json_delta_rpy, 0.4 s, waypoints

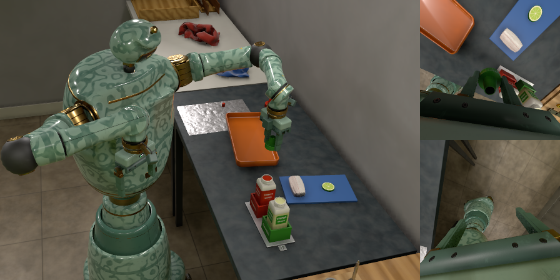R 334 -239 1126, 0 -1 -100, 0 -100 1, 110. L 471 278 1046, -1 0 -100, 94 -33 -1, 46. Base. Camera 1154 -1000 2053, -49 66 -57, 79 62 4

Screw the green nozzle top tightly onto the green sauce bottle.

{"right": {"position": {"x": -0.2, "y": -0.1, "z": 0.0}, "rotation": {"roll": 0.1, "pitch": 0.0, "yaw": 0.0}}, "left": {"position": {"x": 97.9, "y": -114.0, "z": 6.3}, "rotation": {"roll": -0.4, "pitch": -1.0, "yaw": -19.5}, "grip": 0.37}, "base": {"forward": 0.0, "left": 0.1, "turn_left": 0.0}}
